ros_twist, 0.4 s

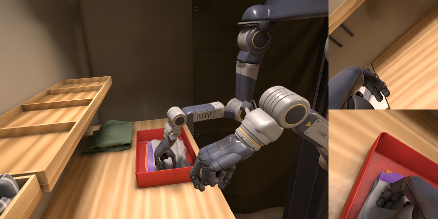R 458 -153 46, -31 7 -95, 92 -22 -31, 29, tips 15 25 125, 24 69 125, 6 69 125, -10 40 66, -21 39 59. L 394 208 252, 11 -1 -99, -99 11 -11, 32, tips 15 -23 124, 24 -70 125, 6 -70 125, -10 -41 66, -21 -39 59. Base. Camera 529 587 596, -8 -93 -35, -99 11 -6

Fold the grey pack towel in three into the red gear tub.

right_twist: {linear: {x: 0.005, y: -0.002, z: -0.004}, angular: {x: 0.00, y: 0.00, z: 0.00}}
right_gripper: {position: 0.016}
right_thumb: {thumb_x: 0.000, thumb_y: 0.020, thumb_z: 0.000}
right_index: {index_x: 0.000, index_y: -0.021, index_z: 0.000}
right_middle: {middle_x: 0.000, middle_y: -0.017, middle_z: 0.000}
right_ring: {ring_x: 0.000, ring_y: 0.000, ring_z: 0.000}
right_little: {little_x: 0.000, little_y: 0.000, little_z: 0.000}
left_twist: {linear: {x: 0.000, y: 0.000, z: 0.000}, angular: {x: 0.00, y: 0.00, z: 0.00}}
left_gripper: {position: 0.033}
left_thumb: {thumb_x: 0.000, thumb_y: 0.000, thumb_z: 0.000}
left_index: {index_x: 0.000, index_y: 0.000, index_z: 0.000}
left_middle: {middle_x: 0.000, middle_y: 0.000, middle_z: 0.000}
left_ring: {ring_x: 0.000, ring_y: 0.000, ring_z: 0.000}
left_little: {little_x: 0.000, little_y: 0.000, little_z: 0.000}
cmd_vel: {linear: {x: 0.000, y: 0.000}, angular: {z: 0.000}}
